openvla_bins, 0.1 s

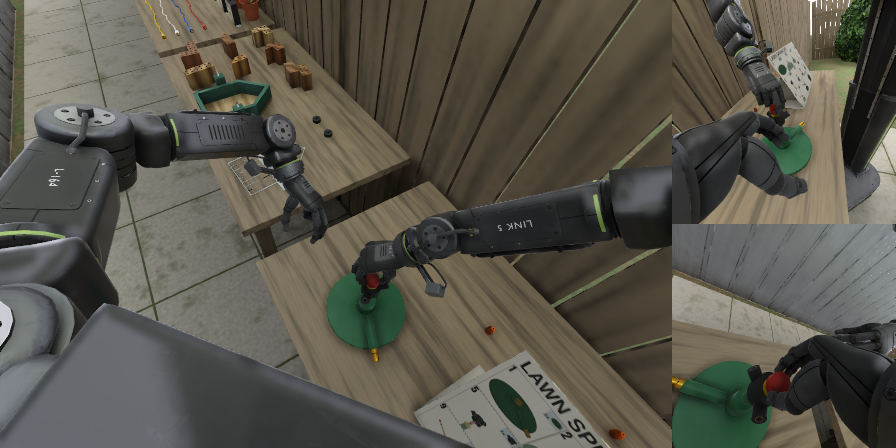R 75 114 624, 0 56 83, -99 -10 7, 22, tips 13 20 104, 20 54 105, 5 55 106, -8 34 49, -18 34 44. L -75 17 644, -21 87 45, -92 -33 22, 53, tips 13 -6 105, 20 -72 105, 5 -72 105, -8 -34 55, -18 -33 50. Base. Camera 770, 0 -55 -83

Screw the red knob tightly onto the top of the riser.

128 128 128 128 134 137 21 128 128 128 128 128 128 128 128 128 128 128 128 128 128 128 128 128 128 128 128 128 169 128 128 128 128 128 128 128 128 128 128 128 128 128 128 128 128 128 128
